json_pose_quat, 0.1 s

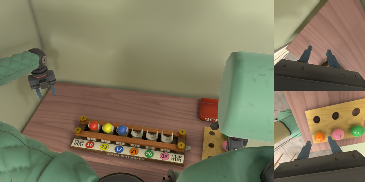R 496 -181 68, 0 0 -100, 97 -25 0, 57. L 827 587 140, 0 0 -100, 33 -94 0, 50. Base. Camera -148 223 1022, 74 -4 -67, -6 -100 -1
{"right": {"position": [0.496, -0.181, 0.068], "rotation": [0.000, 0.791, 0.611, 0.001], "gripper": 0.057}, "left": {"position": [0.827, 0.587, 0.140], "rotation": [0.002, 0.986, 0.167, 0.001], "gripper": 0.050}, "base": [0.000, 0.000, 0.000]}

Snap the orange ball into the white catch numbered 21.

{"right": {"position": [0.496, -0.181, 0.067]}}
